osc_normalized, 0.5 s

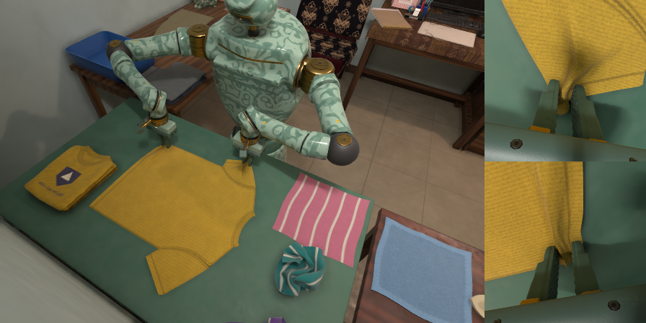R 461 -205 774, 1 0 -100, 0 -100 0, 16. L 377 121 774, 1 -1 -100, 0 -100 1, 15. Base. Camera 962 391 1541, -57 -29 -77, -48 87 3

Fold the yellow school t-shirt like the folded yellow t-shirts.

[0.000, 0.048, 0.000, 0.003, -0.003, -0.003, 0.91, 0.002, 0.000, 0.000, 0.004, 0.003, 0.001, 0.91, 0.000, 0.000, 0.000]
